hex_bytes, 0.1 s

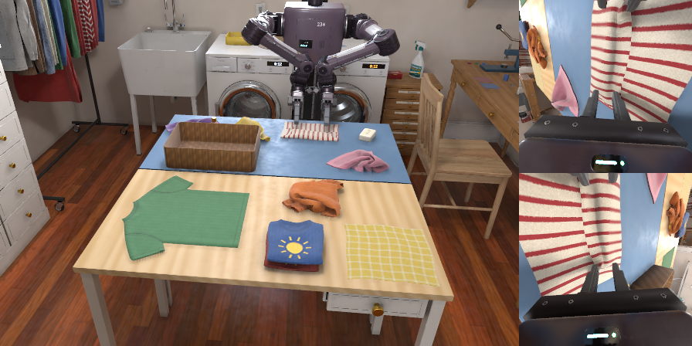R 174 818 1832, -6 74 -67, -7 -67 -74, 25. L 310 818 1815, -6 74 -67, 7 67 74, 25. Base. Camera 870, 0 51 86, 100 0 0

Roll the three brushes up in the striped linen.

80D80A7F483F82F805C5F8087F97F27CC83B7F2C64800800800
